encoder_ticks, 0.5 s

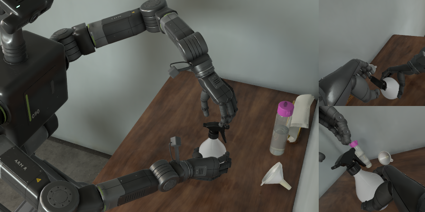R joints 78 14 -89 69 -101 7 -111, 624 147 66, -10 92 -39, 99 11 0, 80, tips 15 0 125, 21 94 126, 4 94 125, -13 92 122, -27 92 108. L joints 115 38 -94 87 84 -63 31, 624 149 217, 0 0 -100, -94 35 0, 44, tips 15 -17 124, 21 -77 125, 4 -76 125, -12 -77 122, -28 -79 110. Torso joints 186. Camera 864 -711 990, -34 69 -63, 91 41 -4
2937,2210,1040,2831,896,2133,786,80,15,0,125,21,94,126,4,94,125,-13,92,122,-27,92,108,3353,2485,974,3036,2998,1327,2405,44,15,-17,124,21,-77,125,4,-76,125,-12,-77,122,-28,-79,110,186

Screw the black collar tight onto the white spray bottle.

2938,2209,1033,2827,911,2127,775,65,15,32,123,20,77,126,5,85,125,-13,88,122,-27,92,108,3405,2318,887,2982,2863,1010,3115,45,15,-17,124,21,-77,126,4,-77,125,-12,-77,122,-28,-79,110,187
